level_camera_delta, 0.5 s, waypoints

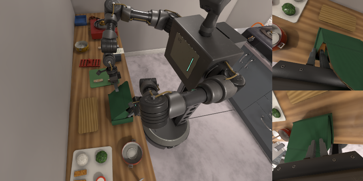R -100 761 549, 17 92 -34, -20 37 91, 13. L -14 816 397, -53 84 -11, -25 -4 97, 14. Base. Camera 931, 3 82 58, 100 -4 0

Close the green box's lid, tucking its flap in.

R503504501 L523440460504484492540 B500500500
